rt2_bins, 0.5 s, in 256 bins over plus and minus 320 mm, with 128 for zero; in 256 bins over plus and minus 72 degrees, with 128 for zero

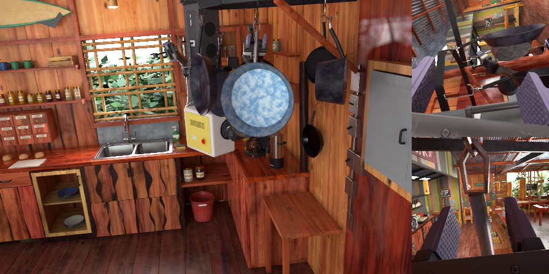R -227 -684 1305, -53 -71 45, -76 64 10, 53. L -167 110 1245, -54 -84 -3, 32 -18 -93, 94. Base. Camera -1238 -1715 1352, 55 78 -30, 80 -59 -7

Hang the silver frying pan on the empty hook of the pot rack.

0 145 148 121 128 128 128 53 128 128 128 128 128 128 0 128 128 128
